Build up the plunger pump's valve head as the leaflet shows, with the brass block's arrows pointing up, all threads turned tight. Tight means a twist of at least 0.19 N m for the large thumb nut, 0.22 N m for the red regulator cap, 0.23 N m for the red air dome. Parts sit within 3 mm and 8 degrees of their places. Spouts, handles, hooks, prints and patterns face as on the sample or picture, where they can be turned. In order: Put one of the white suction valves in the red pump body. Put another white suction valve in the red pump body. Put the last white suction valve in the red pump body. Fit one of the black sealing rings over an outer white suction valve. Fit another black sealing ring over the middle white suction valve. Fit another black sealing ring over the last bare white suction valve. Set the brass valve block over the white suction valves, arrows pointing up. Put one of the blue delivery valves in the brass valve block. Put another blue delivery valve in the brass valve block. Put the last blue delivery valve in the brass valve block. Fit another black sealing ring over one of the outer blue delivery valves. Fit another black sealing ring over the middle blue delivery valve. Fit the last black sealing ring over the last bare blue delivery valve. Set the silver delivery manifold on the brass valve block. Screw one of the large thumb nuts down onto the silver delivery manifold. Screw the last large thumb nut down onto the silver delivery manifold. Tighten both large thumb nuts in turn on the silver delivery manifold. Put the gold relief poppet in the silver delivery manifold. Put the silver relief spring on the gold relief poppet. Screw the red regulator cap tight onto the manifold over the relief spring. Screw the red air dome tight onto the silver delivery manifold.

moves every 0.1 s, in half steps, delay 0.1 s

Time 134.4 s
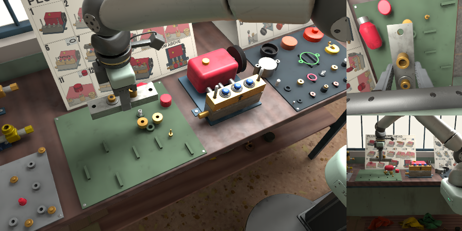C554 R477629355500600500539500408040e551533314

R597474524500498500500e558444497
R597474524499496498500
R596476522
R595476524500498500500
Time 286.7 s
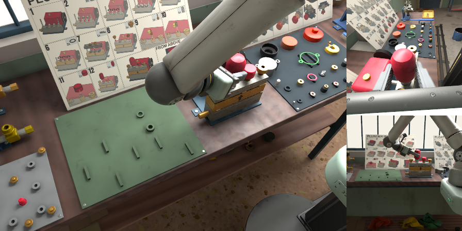C554 R538619369568543559565500424060e560528330

hold
R500500500499498503500
R497500499493492508500
R497500499486486513500
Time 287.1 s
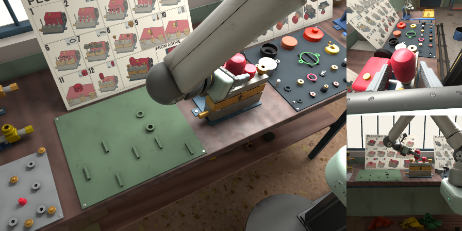C554 R537619369566546560567500426060e561526330

R497500499483482516500
R497500499482478517500
R499500498478474519500
R500500500476472520500
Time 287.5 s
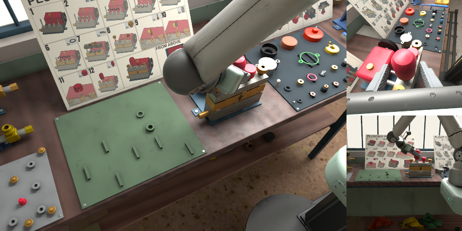C554 R537619368548563561579500438060e573518328

R500498500473468519500
R499498498469462519500
R499500498466458516500
R500500500465454514500
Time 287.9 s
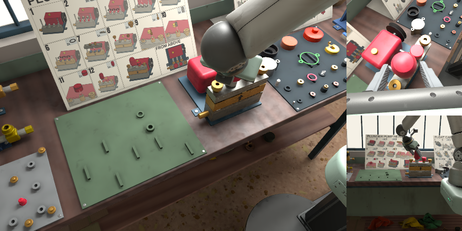C554 R537619368522581554593500463060e590509325

R498500501465452510500
R499498498463448506500
R499500498461446502500
R500500500464446499500
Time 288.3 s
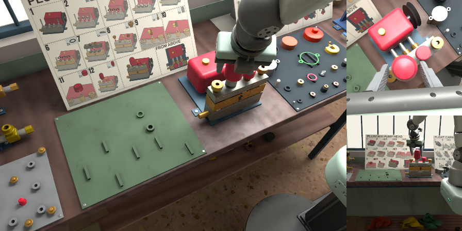C554 R537619368500594533600500501060e602506323

R498500501465442496500
R498500501465440492500
R499500498468442488500
R499500498474442488500
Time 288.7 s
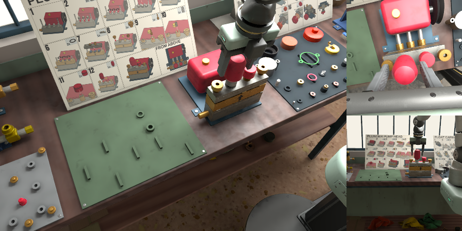C554 R537619368497600506590500544060e603507329

R499500498485444491500
R500500500494448496500e501506522
R502500499499454498500
R500500500500464500500
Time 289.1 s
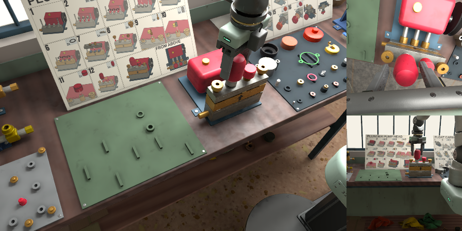C554 R537619368500600499566501575060e602508334

R499500498500480500500
hold
hold
R500502500500504500480
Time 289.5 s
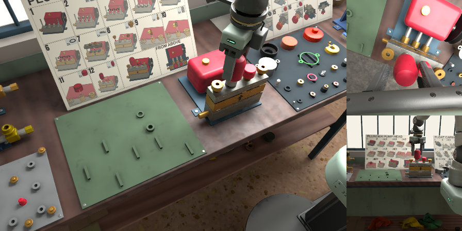C554 R537619368500600499559501581060e602508334

R500502500500528500500
R500500500500558500500
R497500497500582500500
R497500497500596500500
